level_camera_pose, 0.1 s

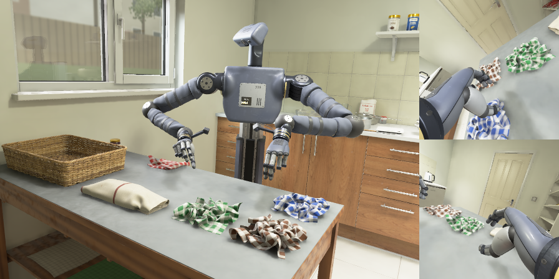R -59 350 1219, 28 70 -66, -25 -61 -75, 56, tips 15 11 124, 24 82 125, 6 82 125, -10 40 66, -22 39 60. L 228 345 1070, -8 97 -21, 35 22 91, 55, tips 15 -11 124, 24 -82 125, 6 -82 125, -10 -40 66, -22 -39 60. Base. Camera 463, 1 21 98, 100 -4 0
R485588555528570434475439425056t500500500i500500500m500500500r500500500l500500500 L557586518492597479535522591055t500500500i500500500m500500500r500500500l500500500 B500500500

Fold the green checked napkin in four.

R486589550522578442480445419056l501501499 L553587513491597479539523589056l500500499
